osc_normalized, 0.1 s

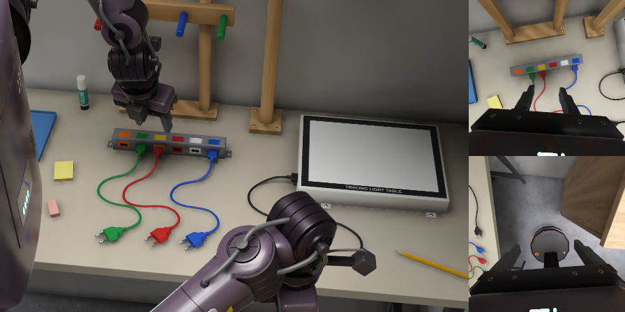R 444 6 1033, 0 0 -100, 0 -100 0, 110. L 264 556 937, 15 31 -94, 90 -43 0, 50. Camera 285 -606 1944, 9 72 -69, 100 -9 3

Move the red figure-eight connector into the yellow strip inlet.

done
